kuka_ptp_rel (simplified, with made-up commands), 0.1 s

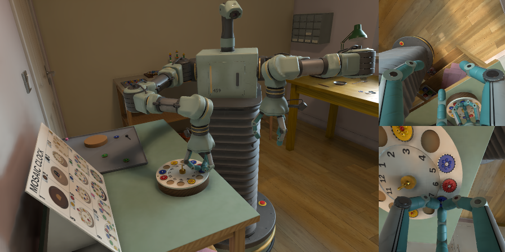R joints 85 20 -88 95 -131 110 114, 500 -51 844, 0 1 -100, -27 96 1, 6, tips 0 -13 130, 9 5 129, -9 5 129. L joints 104 45 -94 122 -113 109 68, 410 189 947, 0 0 -100, 90 44 0, 80, tips 0 48 147, 42 -24 147, -41 -24 146. Torso joints 290. Base. Camera 1308 112 1368, -89 -22 -39, -21 97 -6

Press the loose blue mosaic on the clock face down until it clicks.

R: PTP_REL {A1 -0.11, A2 0.00, A3 -0.03, A4 -0.02, A5 -0.06, A6 -0.08, A7 0.03}
R: GRIP(12.3)
L: GRIP(79.8)
